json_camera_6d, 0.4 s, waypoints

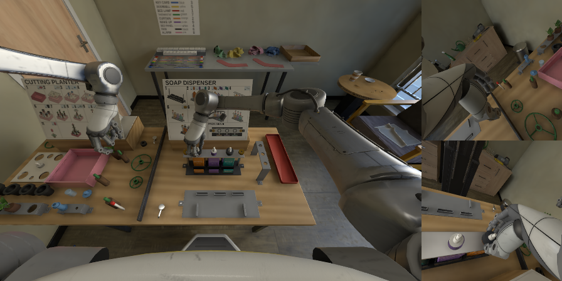R -61 46 661, 2 64 77, -55 65 -53, 28, tips 15 28 134, 26 72 135, 6 72 135, -11 47 60. L -367 7 529, 0 64 77, 22 -75 62, 50, tips 13 -17 134, 25 -84 136, 6 -84 135, -11 -43 71. Base. Head 0 50. Camera 685, 0 -64 -77
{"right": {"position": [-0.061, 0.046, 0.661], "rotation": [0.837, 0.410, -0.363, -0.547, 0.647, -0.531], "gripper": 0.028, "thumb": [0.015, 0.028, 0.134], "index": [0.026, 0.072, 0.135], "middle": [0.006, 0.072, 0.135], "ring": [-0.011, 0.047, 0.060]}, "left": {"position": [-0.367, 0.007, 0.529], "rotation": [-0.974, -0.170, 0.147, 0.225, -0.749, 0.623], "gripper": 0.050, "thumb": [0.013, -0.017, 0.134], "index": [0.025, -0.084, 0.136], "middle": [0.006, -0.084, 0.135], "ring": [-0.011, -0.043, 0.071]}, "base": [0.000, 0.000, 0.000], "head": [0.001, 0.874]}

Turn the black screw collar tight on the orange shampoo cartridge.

{"right": {"position": [-0.060, 0.046, 0.661], "rotation": [0.655, 0.579, -0.485, -0.755, 0.503, -0.419], "gripper": 0.013, "thumb": [0.016, 0.046, 0.130], "index": [0.024, 0.063, 0.133], "middle": [0.007, 0.064, 0.133], "ring": [-0.011, 0.046, 0.060]}, "left": {"position": [-0.367, 0.007, 0.529], "rotation": [-0.974, -0.172, 0.147, 0.226, -0.748, 0.624], "gripper": 0.051, "thumb": [0.013, -0.017, 0.133], "index": [0.026, -0.084, 0.136], "middle": [0.007, -0.085, 0.135], "ring": [-0.011, -0.043, 0.070]}, "base": [0.000, 0.000, 0.000], "head": [0.002, 0.873]}
